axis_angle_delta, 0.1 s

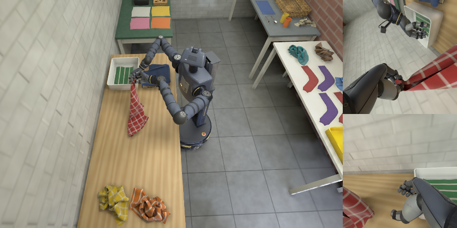R 475 -267 176, 36 61 -71, 85 -52 -2, 51, tips 15 14 124, 21 80 126, 4 80 125, -13 81 122, -28 82 109. L 516 -82 390, 97 -15 -20, 15 99 0, 0, tips 16 -48 121, 22 -59 126, 4 -54 124, -12 -51 122, -28 -53 109. Base. Camera 660 885 1423, -23 -48 -85, -90 44 -1

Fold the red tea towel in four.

right position: -0.6 0.8 0.1; rotation: -0.54 0.35 -0.77 8.5; gripper: 5.1; thumb: 0.0 0.0 0.0; index: 0.0 0.0 0.0; middle: 0.0 0.0 0.0; ring: 0.0 0.0 0.0; little: 0.0 0.0 0.0
left position: 0.3 0.2 -1.6; thumb: 0.2 -1.9 -1.0; index: -0.2 2.0 -0.8; middle: 0.0 0.5 -0.3
base: 0.0 0.0 0.0
